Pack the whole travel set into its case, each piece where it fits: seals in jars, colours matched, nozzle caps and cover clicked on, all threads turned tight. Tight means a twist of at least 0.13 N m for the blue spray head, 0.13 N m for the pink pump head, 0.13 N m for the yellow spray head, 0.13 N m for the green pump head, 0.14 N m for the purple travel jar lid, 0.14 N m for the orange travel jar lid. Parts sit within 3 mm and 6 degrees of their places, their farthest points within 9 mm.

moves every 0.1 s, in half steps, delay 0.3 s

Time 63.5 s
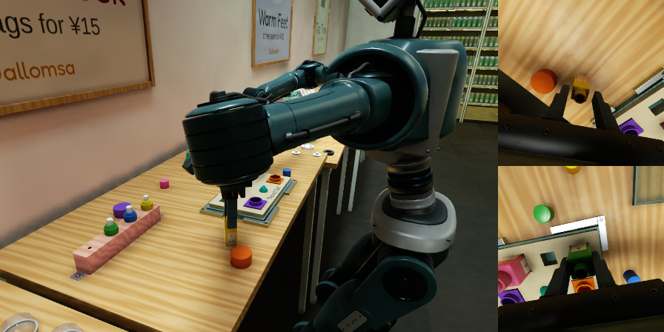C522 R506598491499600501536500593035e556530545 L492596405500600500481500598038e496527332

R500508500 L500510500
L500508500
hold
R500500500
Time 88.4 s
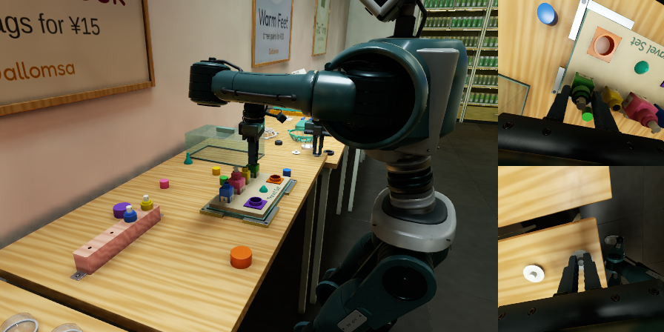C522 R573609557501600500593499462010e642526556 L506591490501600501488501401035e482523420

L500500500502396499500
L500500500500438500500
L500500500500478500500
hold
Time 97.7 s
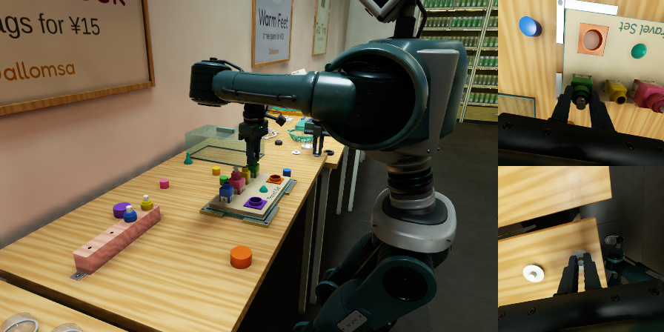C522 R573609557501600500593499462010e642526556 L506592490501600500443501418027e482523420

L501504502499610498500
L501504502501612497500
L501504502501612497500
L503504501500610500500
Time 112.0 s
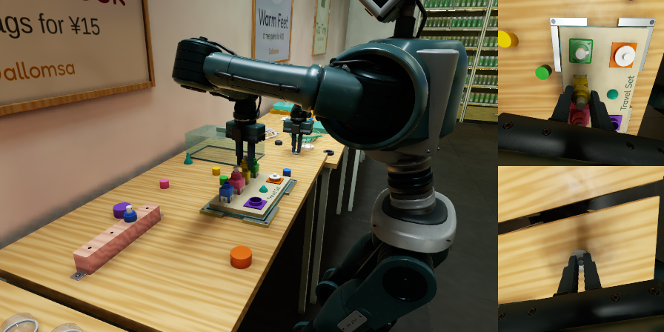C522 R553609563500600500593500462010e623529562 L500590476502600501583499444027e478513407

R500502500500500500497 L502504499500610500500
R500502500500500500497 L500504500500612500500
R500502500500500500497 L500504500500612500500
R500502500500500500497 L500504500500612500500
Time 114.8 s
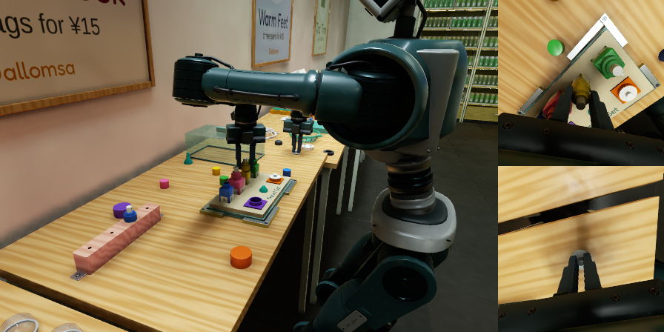C522 R553609563500600500593500462010e623529562 L500591476501600501600499507027e477520406

hold
L503502501500502500510
L503500501500494500508
L502500499499454498500
L500500500499412498500e501494502
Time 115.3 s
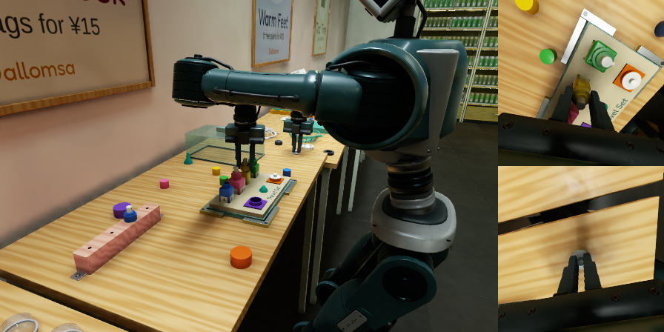C522 R553609563500600500593500462010e623529562 L500591476501600501599499488027e477521405

L500500500500396500500
L500498500500390500500
L500500500500390500500
L500500500500392500500
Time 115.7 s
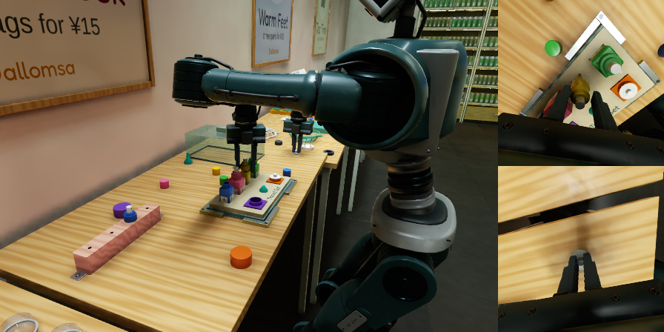C522 R553609563500600500593500462010e623529562 L500591476502600500598498522035e477520406

L500500500500390500500e501494502
L500500500500390500500
L500500500500390500500
L500500500500390500500
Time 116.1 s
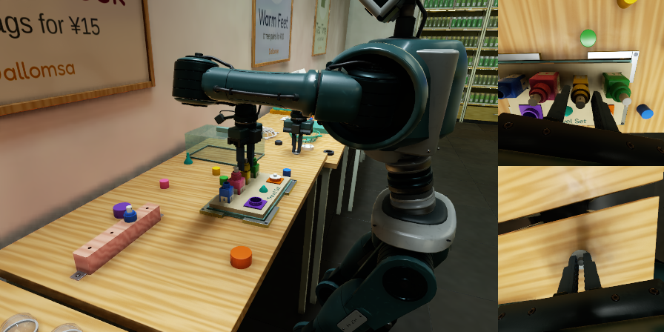C522 R553609563500600500593500462010e623528562 L500591476502600500550499587035e477520406

L500500500500390500500e501494502
L500500500500390500500
L498500501500392500500
L498500501500390500500
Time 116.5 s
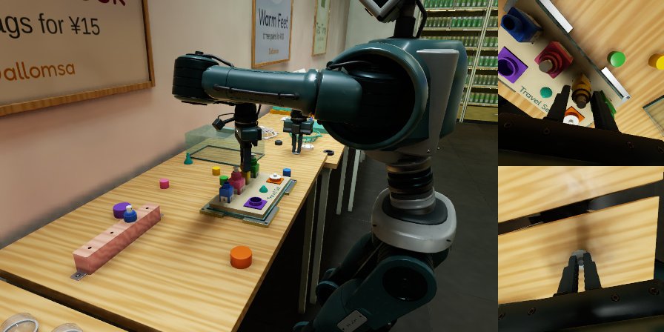C522 R553609563500600500593500462010e623529562 L500591476502600501469500595035e477519406

L500500500500390500500e502490504
L500500500500390500500
L500500500500390500500
L500500500500392500500
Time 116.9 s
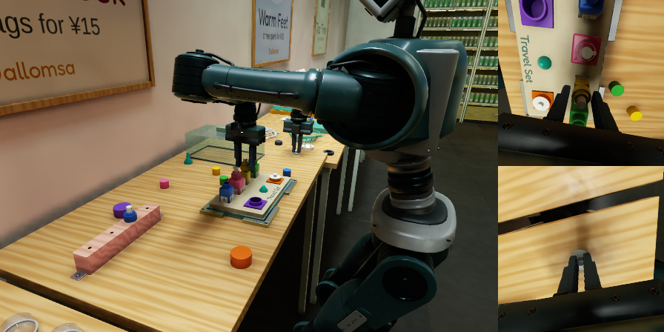C522 R553609563500600500593500462010e623528562 L500591476502600501408501540035e477519406

L500500500498390501500
L500500500498390501500e502490504
L500500500500392500500
L501500502500392500500
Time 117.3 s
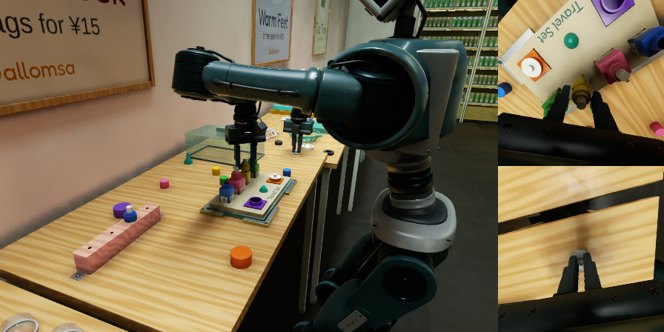C522 R553609563500600500593500462010e623528562 L500591476502600501409502459035e477517406

L500502500500390500500
L500500500500390500500e503490505
L500500500500390500500
L500500500500390500500
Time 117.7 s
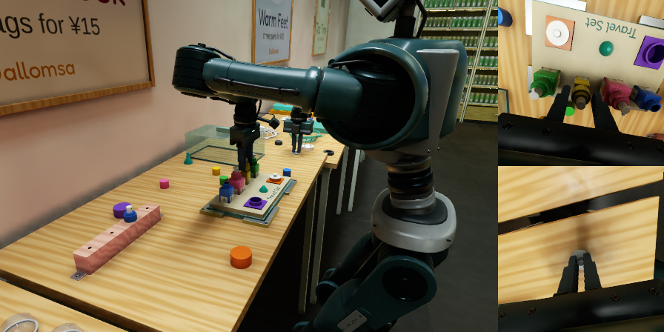C522 R553609563500600500593500462010e623528562 L500591476502600501469501405035e478516407

L500500500500392500500
L500500500500400500500
L500500500500438500500e503492505
L500500500499478498500
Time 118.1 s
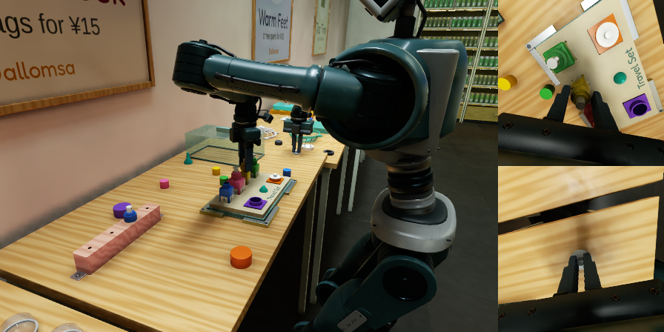C522 R553609563500600500593500462010e623528562 L500591476501600501550500414035e478514407

hold
L498500501500500500487
hold
hold
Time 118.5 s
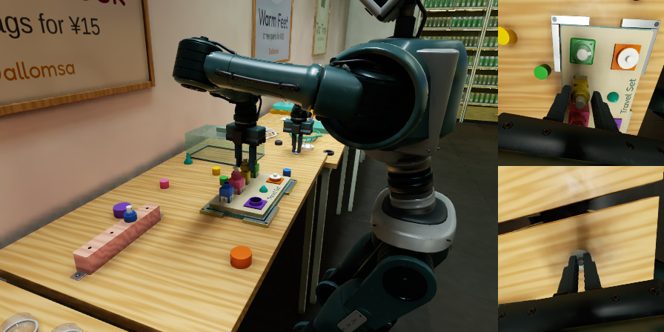C522 R553609563500600500593500462010e623528562 L500591476502600501585499447035e478513407

hold
L501502502500508500500
L501502502500546500494
L500504500500588500500
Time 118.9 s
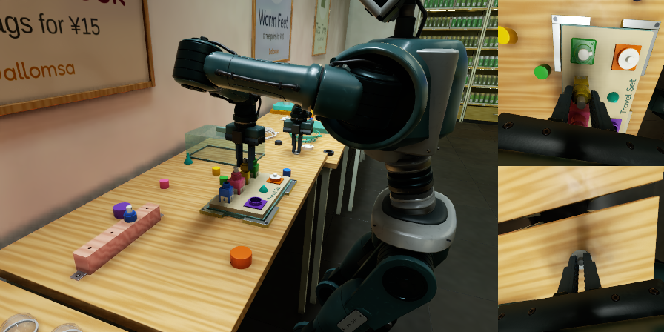C522 R553609563500600500593500462010e623528562 L500591476502600501585499447027e478513407

L500504500500606500500
L500504500502610499500
L501504502502612499500
L503504501500612500500
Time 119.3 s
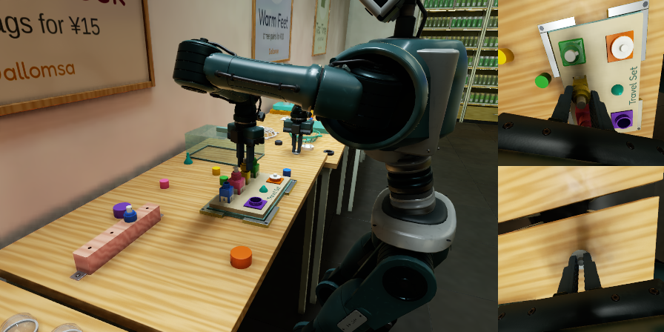C522 R553609563500600500593500462010e623528562 L500591476501600500562499422027e478514407

L503504501500610500500
L503504501502608499500
L503504501501608497500e499506498
L503504501501612497500
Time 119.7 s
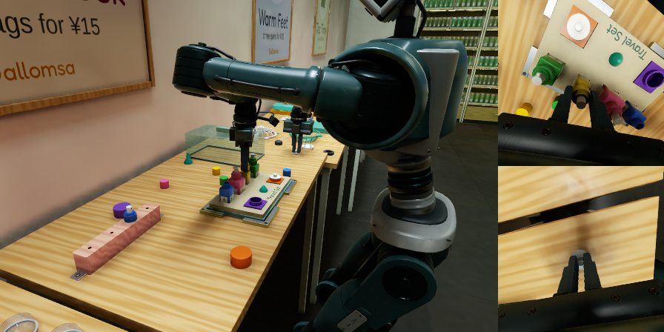C522 R553609563500600500593500462010e623528562 L500591476501600500483500401027e478516407

L503504501501610497500
L503504501501610497500
L503504501501610497500
L503504501501612497500
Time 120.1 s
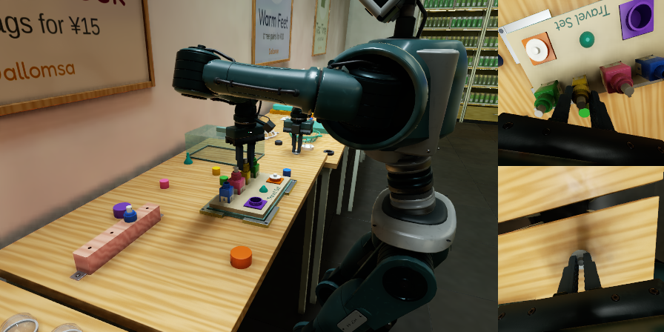C522 R553609563500600500593500462010e623529562 L500591476501600500416501446027e477517407

L503504501501610497500e500500500
L503504501499610498500
L503504501500612500500
L502504499501612497500
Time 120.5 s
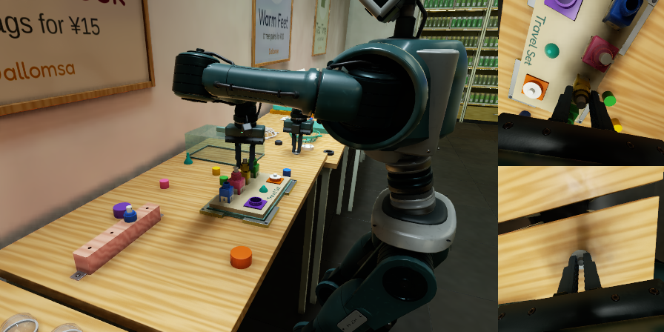C522 R553609563500600500593500462010e623529562 L500591476501600501404501526027e477518406

L502504499501610497500
L502504499499610498500
L502504499500610500500
L502504499500608500500
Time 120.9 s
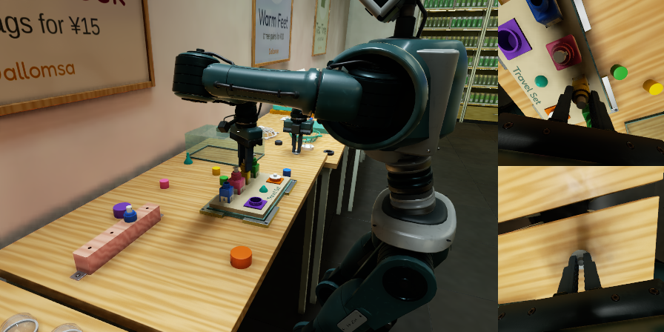C522 R553609563500600500593500462010e623528562 L500591476501600501455500590027e477519406

L500504500499610498500
L500504500499610498500
L500504500500610500500
L502504499500610500500
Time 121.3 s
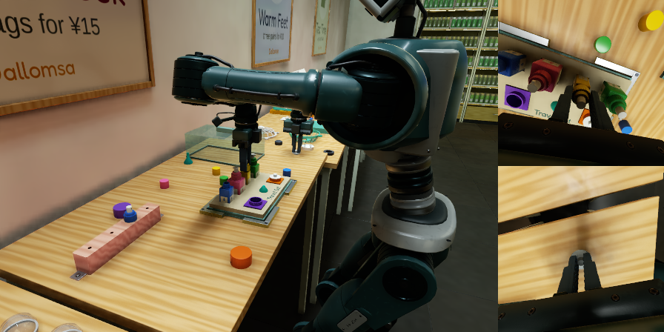C522 R553609563500600500593500462010e623528562 L500592476501600501537498593027e477520406

L500504500500610500500e500500500
L500504500500602500500
L500504500500564500500
L501504502500522500500
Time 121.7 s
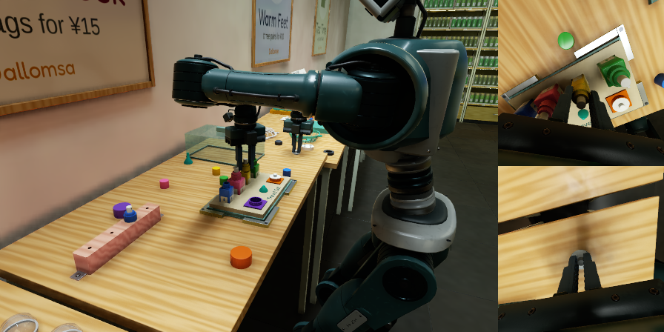C522 R553609563500600500593500462010e623528562 L500592476502600501594498535027e477521405

hold
hold
L500502500500498500510
L500500500500490500508
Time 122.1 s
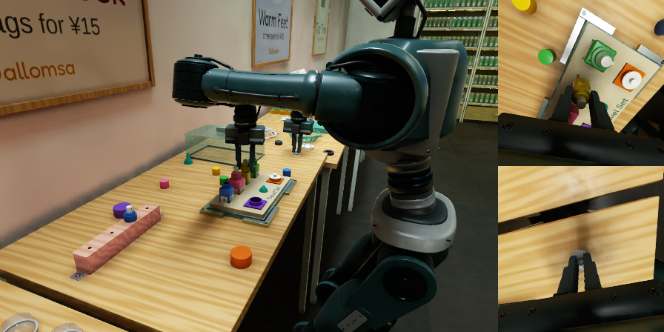C522 R553609563500600500593500462010e623529562 L500592476502600501599498486027e477521406

L500500500500452500500
L500500500501412502500
L500500500501394502500e501492502
L500500500500390500500
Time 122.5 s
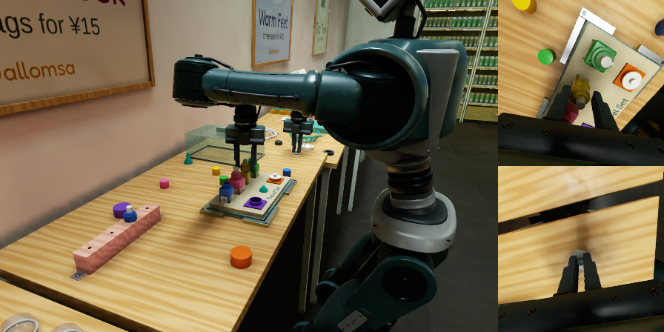C522 R553609563500600500593500462010e623529562 L500592476502600500599499489035e477521406

L500500500502390499500
L500500500502390499500
L500500500500392500500
L500500500500390500500e501492502
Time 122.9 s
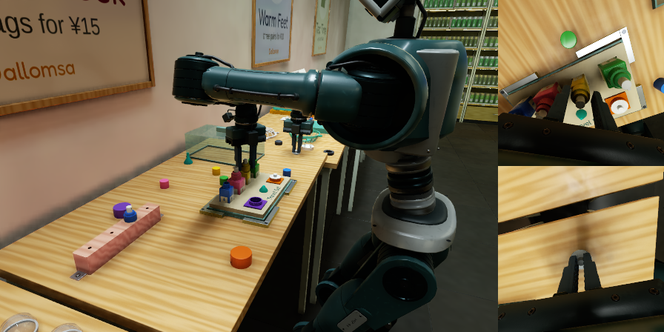C522 R553609563500600500593500462010e623529562 L500592476501600501581499558035e477520406

L501500502500390500500
L501500502500392500500
L500500500500390500500
L500500500500388500500e501494502
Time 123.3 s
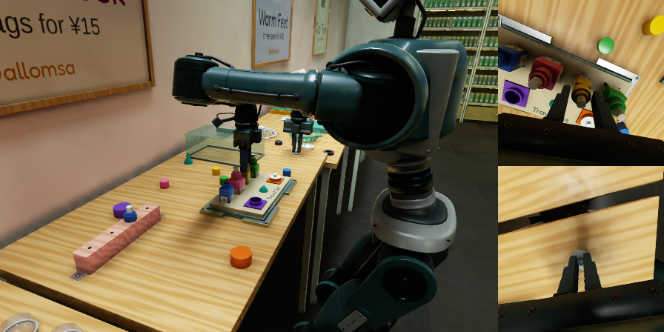C522 R553609563500600500593500462010e623529562 L500592476501600501510499599035e477520406

L500500500502390499500
L498500501502390499500
L498502501500390500500
L500500500500390500500e502492504
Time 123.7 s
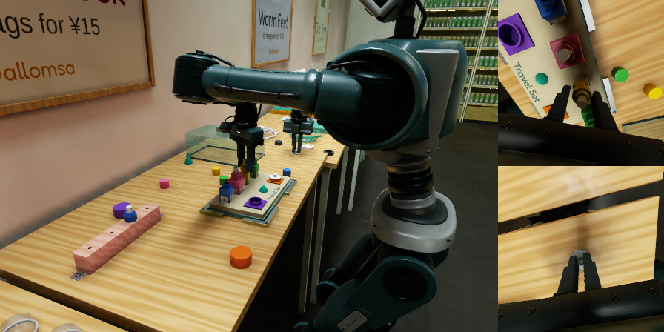C522 R553609563500600500593500462010e623529562 L501592476501600500433500574035e477519406

L502500499500390500500
L500500500500390500500
L498500501500392500500
L500500500500392500500e502490504
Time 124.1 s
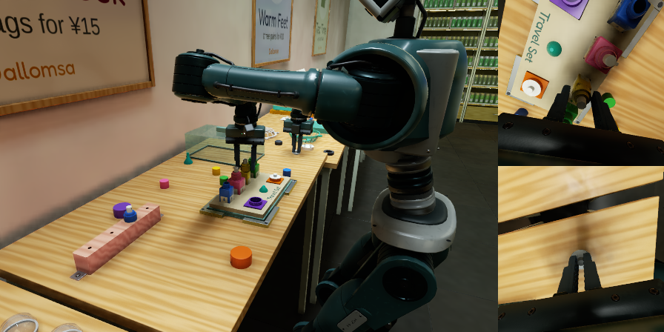C522 R553609563500600500593500462010e623529562 L500592476501600501400501500035e477518406

L500500500500390500500
L500500500500390500500
L500502500500390500500
L500500500500392500500
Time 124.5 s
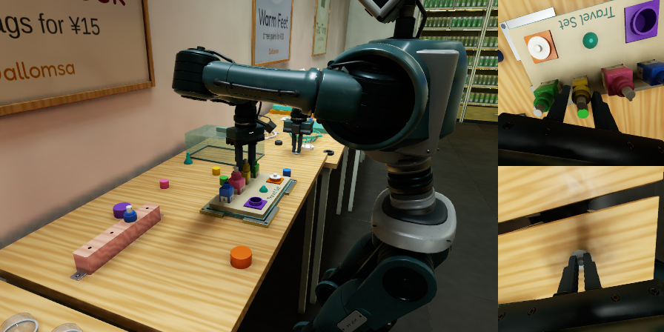C522 R553609563500600500593500462010e623529562 L500592476501600501433502426035e477517407

L500500500500390500500e502492504
L500500500500390500500
L501500502500390500500
L500500500500398500500e503492505
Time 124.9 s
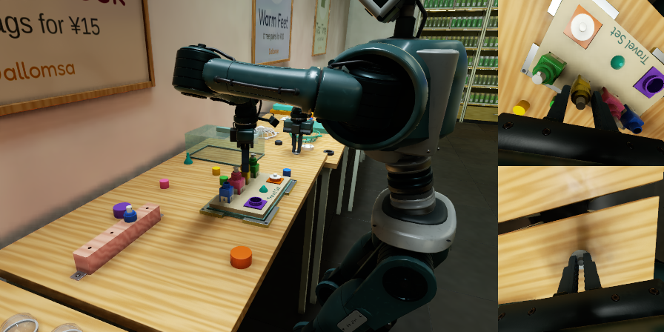C522 R553609563500600500593500462010e623529562 L500592476501600501510501400035e478516407

L498500501500436500500
hold
hold
L502500499500500500488
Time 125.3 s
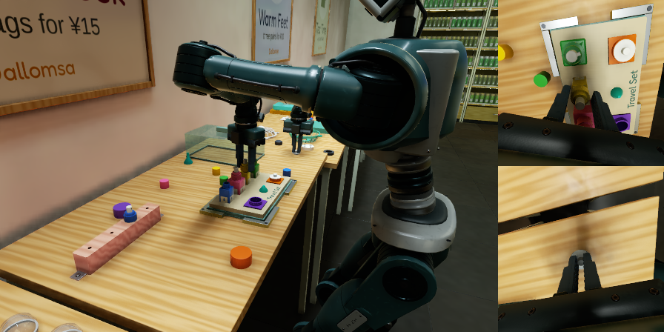C522 R553609563500600500593500462010e623529562 L500592476501600501579500439035e478514407

hold
hold
hold
L498502501500508500500
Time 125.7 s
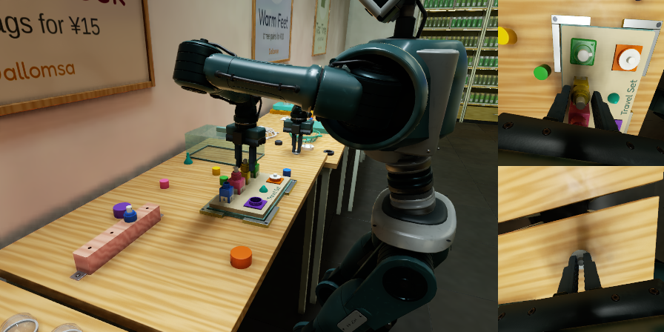C522 R553609563500600500593500462010e623529562 L500592476501600501585500447033e478514407

L498502501500546500494
L500504500500588500500
L500504500500608500500
L501504502500612500500
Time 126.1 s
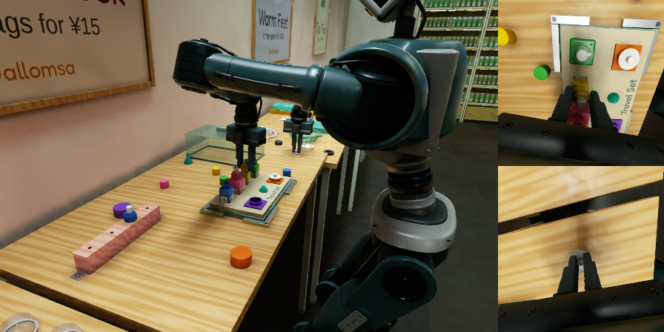C522 R553609563500600500593500462010e623529562 L500592476501600501584500445027e478514407

L501504502500610500500
L501504502500610500500
L501504502502610499500
L501504502501610497500e500500500
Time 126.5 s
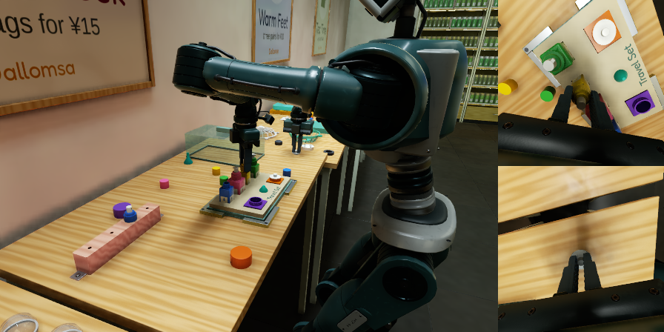C522 R553609563500600500593500462010e623529562 L500592476501600500525500403027e478516407

L503504501502610499500
L504504503502612499500
L504504503499610498500
L504504503499610498500
